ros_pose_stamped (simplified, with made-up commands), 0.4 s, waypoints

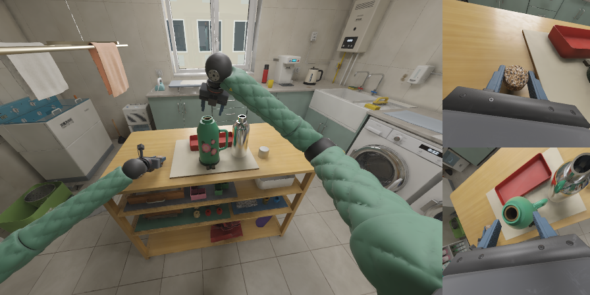R 786 -57 324, 49 9 -87, -21 -95 -22, 68. L 833 246 40, 87 -21 -45, -24 -97 0, 46. Base. Head -8 35. Camera 150 -10 572, 81 -11 -58, -14 -99 0
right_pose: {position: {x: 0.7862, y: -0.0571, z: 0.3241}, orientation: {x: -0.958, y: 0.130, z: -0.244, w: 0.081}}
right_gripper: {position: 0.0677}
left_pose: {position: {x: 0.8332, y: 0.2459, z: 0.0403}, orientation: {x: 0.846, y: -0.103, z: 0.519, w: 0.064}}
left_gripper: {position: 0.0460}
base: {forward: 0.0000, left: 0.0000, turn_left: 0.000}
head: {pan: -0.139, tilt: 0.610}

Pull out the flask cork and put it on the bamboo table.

right_pose: {position: {x: 0.8085, y: -0.0398, z: 0.3206}, orientation: {x: -0.954, y: 0.286, z: -0.084, w: 0.037}}
left_pose: {position: {x: 0.8329, y: 0.2458, z: 0.0383}, orientation: {x: 0.848, y: -0.103, z: 0.516, w: 0.064}}
left_gripper: {position: 0.0365}
